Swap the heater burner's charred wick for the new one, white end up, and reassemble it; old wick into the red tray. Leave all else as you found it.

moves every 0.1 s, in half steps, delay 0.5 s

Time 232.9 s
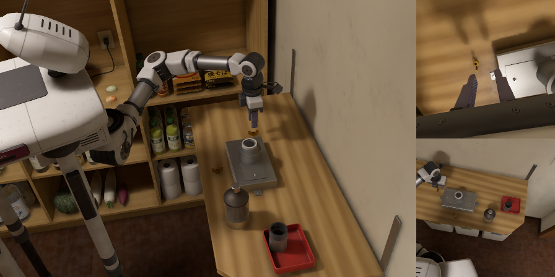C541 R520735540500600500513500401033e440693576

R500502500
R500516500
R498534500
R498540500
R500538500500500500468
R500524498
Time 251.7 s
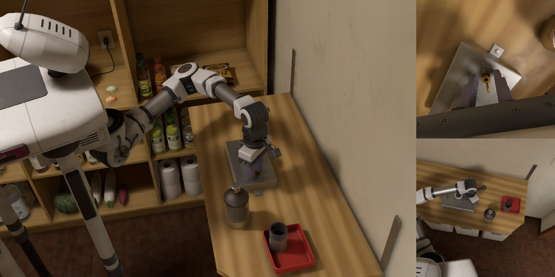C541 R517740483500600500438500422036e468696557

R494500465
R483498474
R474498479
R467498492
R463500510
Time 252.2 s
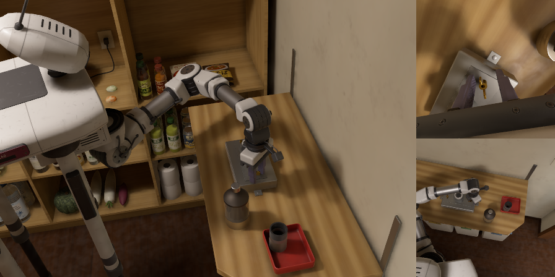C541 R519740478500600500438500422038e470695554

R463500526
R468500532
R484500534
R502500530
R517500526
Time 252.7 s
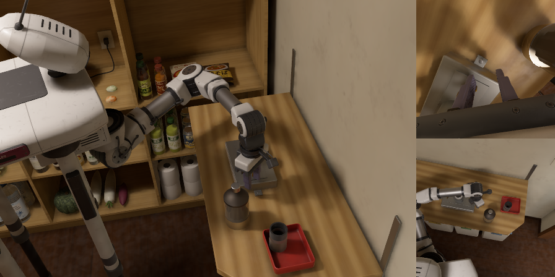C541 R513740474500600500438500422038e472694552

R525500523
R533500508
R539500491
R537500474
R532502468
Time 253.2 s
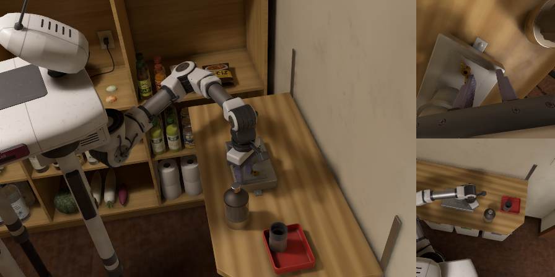C541 R509740481500600499438500422037e466695559

R514502467
R498500470
R483498474
R477498477
R467500492
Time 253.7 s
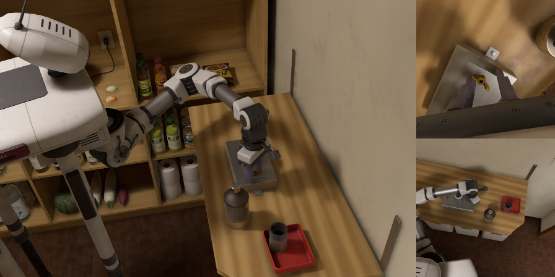C541 R517740480500600500438500421038e469696556

R463500510
R463500526
R468500532
R484500534
R502500530
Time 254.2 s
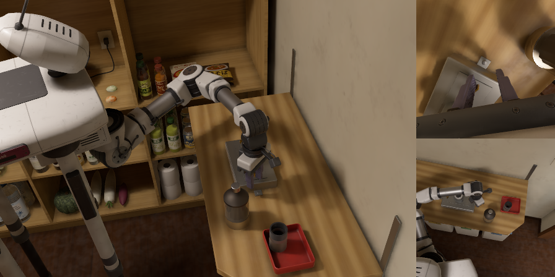C541 R515740474500600500438500422038e472695552

R517500526
R525500523
R533500510
R537500490
R537500474
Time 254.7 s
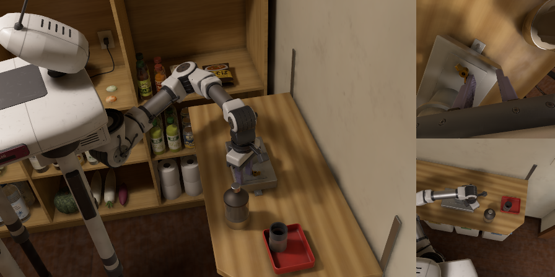C541 R508740480500600500438500422038e467695558

R532500468
R516500466
R498500468
R483500472
R474500479
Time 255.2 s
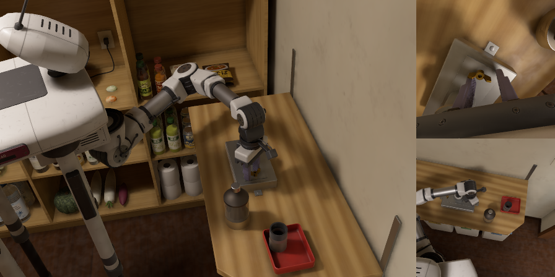C541 R515740482500600500438500421038e467696558

R466500494
R463500510
R463500524
R466500530
R484498534
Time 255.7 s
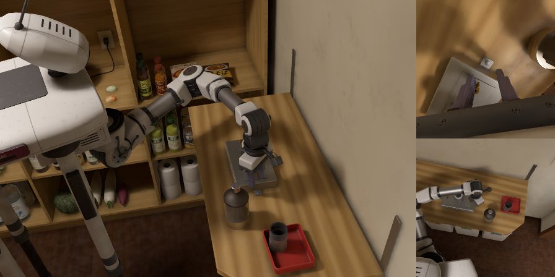C541 R517740475500600500438500421038e473695552

R502500532
R519500528
R525502523
R533500508
R537500490
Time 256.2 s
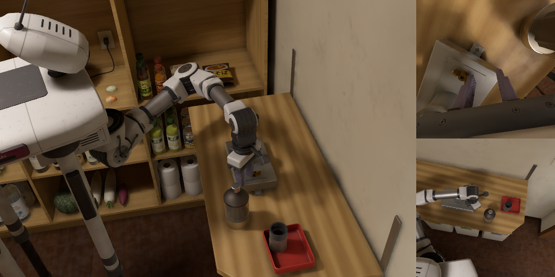C541 R508740478500600500438500422038e468695557

R537500474
R532500468
R514500465
R498500470
R483500472
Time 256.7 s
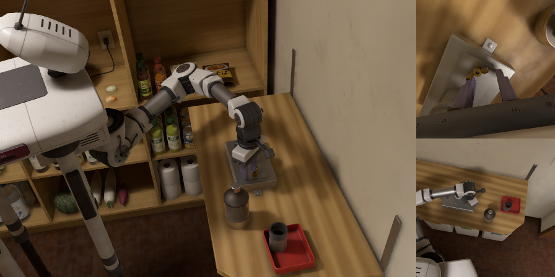C541 R513740483500600500438500422038e466696559

R476500479
R467500492
R463500510
R461500526
R468500532e468496532
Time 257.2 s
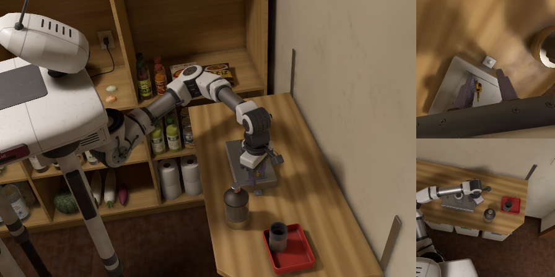C541 R518740476500600500438500421038e472696552

R484498534
R502498530
R517500526
R525502523
R533502508
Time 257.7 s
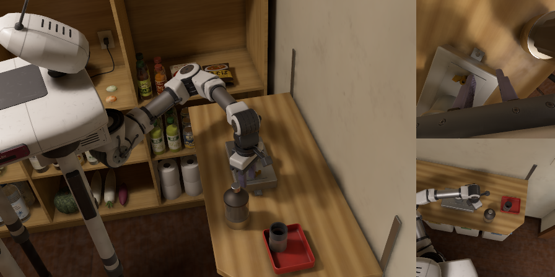C541 R510740477500600500438500422038e470696555

R535500490
R525500479
R513500477
R504500482
hold
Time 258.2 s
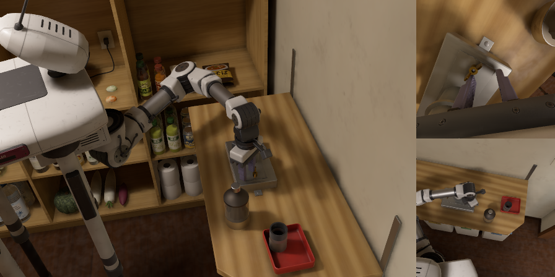C541 R512740483500600500438500422038e466696559

hold
hold
R496500500
R491496509
R489482511
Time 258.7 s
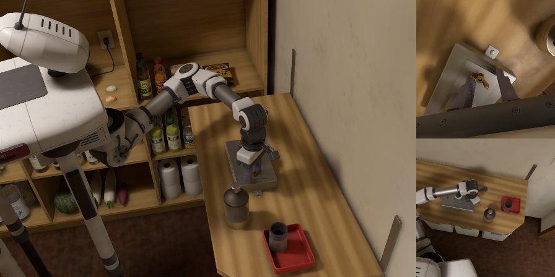C541 R516740481499600501439500421039e469695556

R493462505500500500506
R498436496500486500500
R497420488500470500500
R491414475500460500500
R484418462500460500500
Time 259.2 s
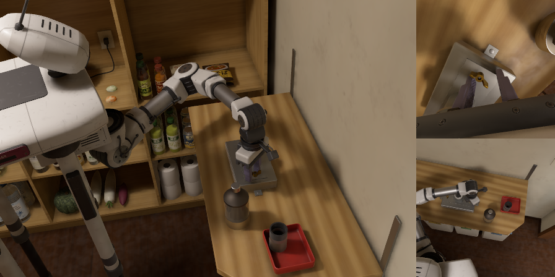C541 R515740482500600500438500421038e468695557

R480430445500460500500
R476442433500460500500
R473458424500460500500
R471468418500460500500e519464446
R470476416500460500500e527480443
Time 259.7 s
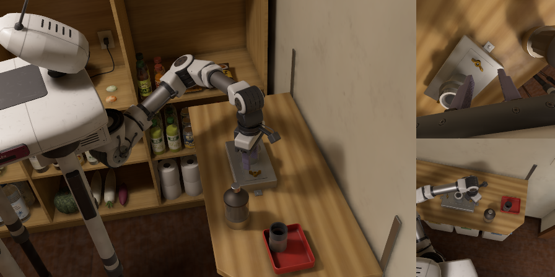C541 R513723479500600500455500411044e467686554

R470480416498460500500e535496442
R472494426498464500500e536508450
R477506441500470500500e527504459
R486508466500482500500
hold
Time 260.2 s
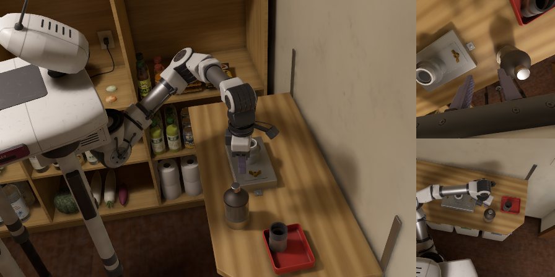C541 R506710461500600500488500401044e470674542

R500500498
hold
hold
hold
R500528502
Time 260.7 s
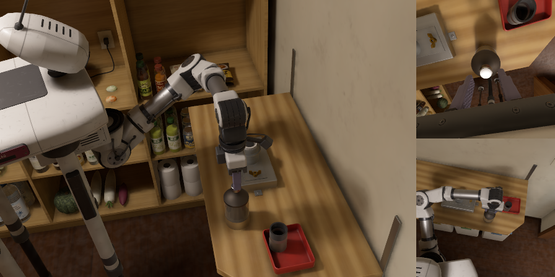C541 R501710447500600500513500401044e477673531

R498552502500500502460
R498548502500500502460
R500520500500500500460
R500502500500500498460
hold
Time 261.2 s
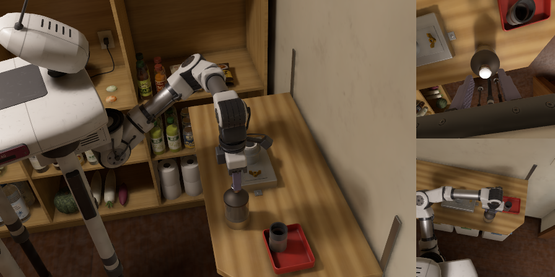C541 R501710447500600500513500401044e477673530

hold
hold
hold
hold
R500494500
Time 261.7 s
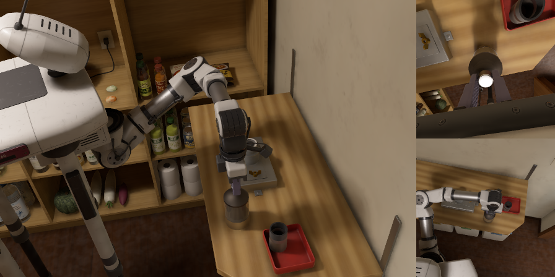C541 R501717447500600500513500401025e478677532

R502484502
R504462519
R509442541
R515430564
R519432577
R522436585
R522440589
R519444591
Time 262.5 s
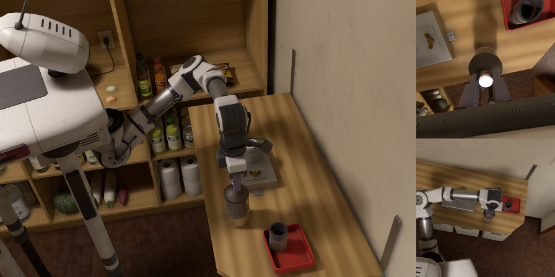C541 R501713449500600500513500401025e477676532

R521446591
R521448591
R523452593e460484530
R523458597e450472528
R523470597e446472528
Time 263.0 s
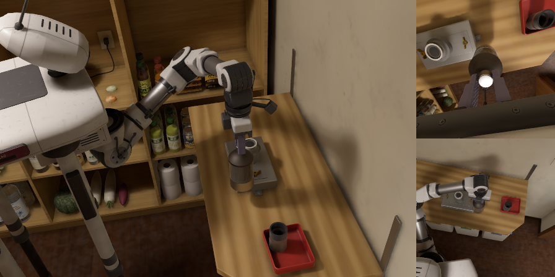C541 R506697469500600500513500401025e469673542

R517496581e462492528
R514522556e479512528
R507532529
R503524510
R500512500
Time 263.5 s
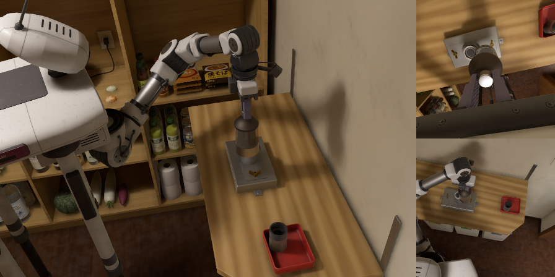C541 R512685493500600500513500401025e460670551

hold
hold
hold
R496502500
R496508498
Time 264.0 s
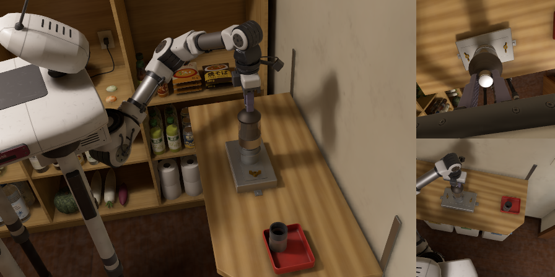C541 R514689503500600500512500401025e455671557

R496518500
R498528500
R500528500
R500520498
R500508500
R500502500
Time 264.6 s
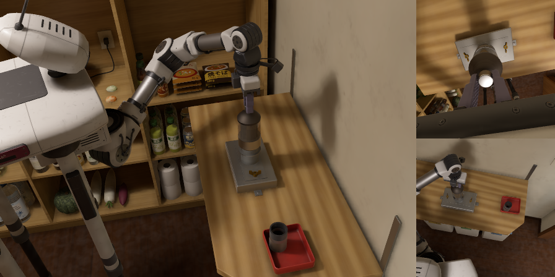C541 R514691502500600500513500401025e454672557

hold
hold
R500502500500500500519
hold
hold
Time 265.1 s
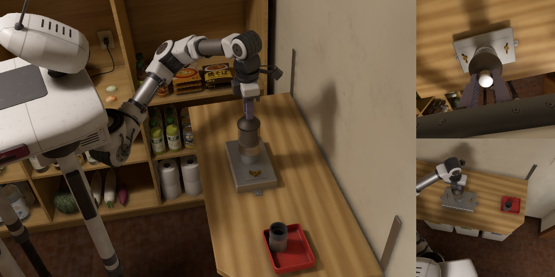C541 R514696502500600500513500401025e454675559

hold
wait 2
R498482500
R498450500
R476432499
R438438495
